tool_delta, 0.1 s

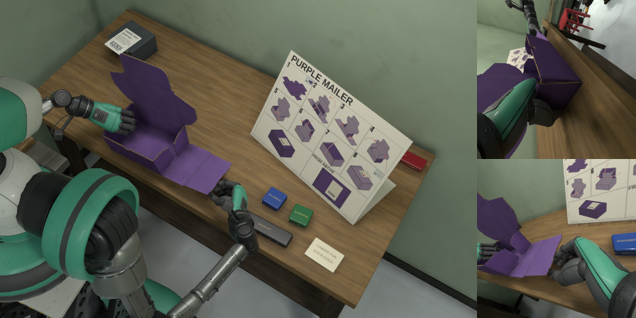R -72 1257 707, -74 48 48, 55 1 83, 10, tips 15 34 124, 21 60 125, 4 60 125, -12 61 122, -28 63 109. L -349 1281 946, 39 81 43, -82 10 56, 4, tips 14 -39 123, 21 -58 124, 4 -58 124, -13 -57 121, -27 -56 109. Base. Camera 2103, 0 84 54, 100 0 0

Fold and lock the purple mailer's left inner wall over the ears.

R499500500500500500501t500499500i500501500m500500500r500501500l500500500 L505500506500500500496t504474488i499512496m500506498r500501499l500500500 B500500500
